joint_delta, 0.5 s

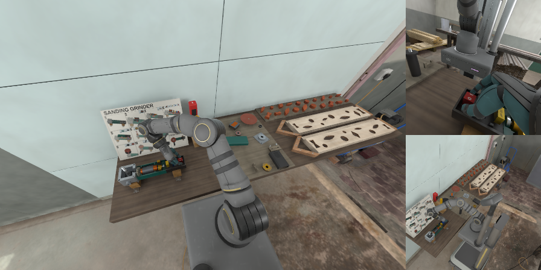R joints -4 58 46 75 -26 110 -116, 373 157 88, -1 -52 -86, -100 1 1, 14, tips 13 21 104, 13 58 105, 6 37 62. Torso joints 587. Base. Camera 15 139 675, 63 -17 -76, -27 -96 0

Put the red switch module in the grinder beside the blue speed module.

R554459534542524464461501t500500500i500499500m500500500 B500500500
